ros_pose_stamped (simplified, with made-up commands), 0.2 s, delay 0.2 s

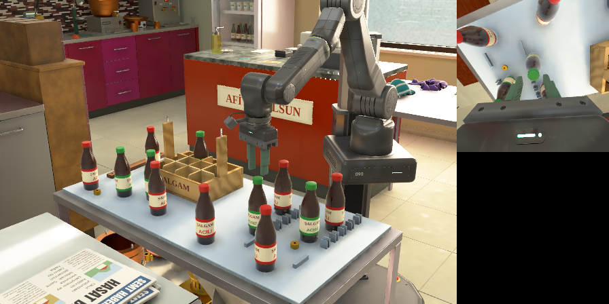R 433 -442 214, 0 0 -100, -84 -54 0, 43. Base. Camera 1703 -574 724, -94 4 -34, 5 100 -2
pose: {position: {x: 0.4334, y: -0.4417, z: 0.2140}, orientation: {x: 0.878, y: -0.479, z: -0.002, w: 0.001}}
gripper: {position: 0.0428}
base: {forward: 0.0000, left: 0.0000, turn_left: 0.000}

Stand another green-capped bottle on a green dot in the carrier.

pose: {position: {x: 0.4308, y: -0.4421, z: 0.2141}, orientation: {x: 0.878, y: -0.478, z: -0.002, w: 0.000}}
base: {forward: -0.0001, left: 0.0000, turn_left: 0.000}
